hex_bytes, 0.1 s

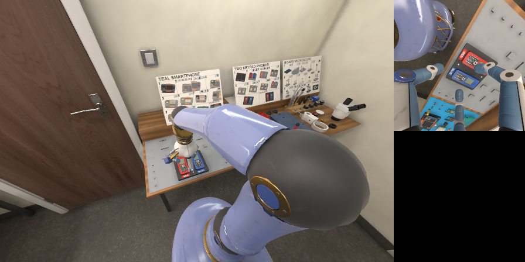R -43 506 330, 1 100 0, -35 0 94, 65, tips 0 -41 143, 35 20 143, -35 20 143. Base. Camera 648, 0 69 72, 100 0 0

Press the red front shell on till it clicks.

done
